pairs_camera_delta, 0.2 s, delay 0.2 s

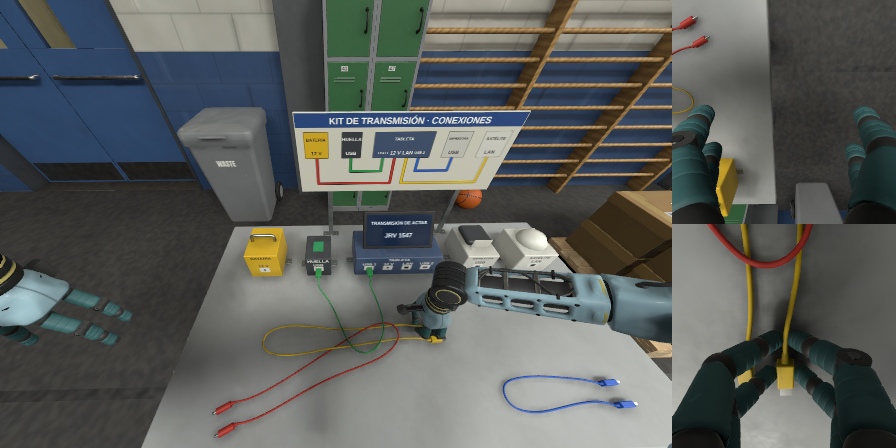R 239 276 611, 3 71 71, -9 -70 71, 1, tips 18 -8 131, 19 10 132, -19 16 132, -19 -14 132. L -431 172 375, 0 71 70, -100 0 -1, 112, tips 19 66 131, 19 -66 131, -19 -66 131, -19 66 131. Base. Camera 639, 0 -72 -70

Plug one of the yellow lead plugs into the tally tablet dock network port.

R: position x=+1 y=+5 z=+3 rotation rx=-0.3 ry=+0.4 rz=-0.3 grip=-1 thumb thumb_x=+0 thumb_y=+8 thumb_z=-2 index index_x=+0 index_y=-9 index_z=-2 middle middle_x=+0 middle_y=-6 middle_z=-2 ring ring_x=+0 ring_y=+6 ring_z=-3 | L: position x=+0 y=+0 z=+0 rotation rx=-0.1 ry=+0.0 rz=+0.0 thumb thumb_x=+0 thumb_y=+0 thumb_z=+0 index index_x=+0 index_y=+0 index_z=+0 ring ring_x=+0 ring_y=+0 ring_z=+0 | base forward=+0 left=+0 turn_left=+0.0
